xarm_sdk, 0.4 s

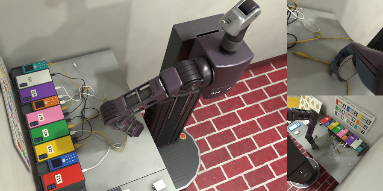R -87 -321 1, -24 -35 -91, -81 58 0, 0, tips 15 32 91, 16 42 92, 6 37 58, -8 34 51, -18 34 46. Base. Camera 569 -668 1450, -44 30 -84, 39 91 12
arm.set_servo_cartesian([-86.8, -321.0, 0.6, -179.8, -24.9, -125.5])
arm.set_gripper_position(0)
arm.move_thumb(14.7, 32.3, 91.1)
arm.move_index(16.4, 42.4, 92.1)
arm.move_middle(5.6, 36.9, 57.6)
arm.move_ring(-8.3, 34.4, 51.4)
arm.move_little(-18.0, 33.7, 46.3)
base.move(0.0, 0.0, 0.0)

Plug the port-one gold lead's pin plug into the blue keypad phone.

arm.set_servo_cartesian([-86.2, -319.4, 0.1, -179.8, -24.9, -125.5])
arm.move_thumb(14.7, 36.7, 88.6)
arm.move_index(17.1, 38.5, 89.2)
arm.move_middle(5.5, 36.8, 58.1)
arm.move_little(-17.7, 33.8, 46.3)
base.move(0.3, 0.1, 0.0)
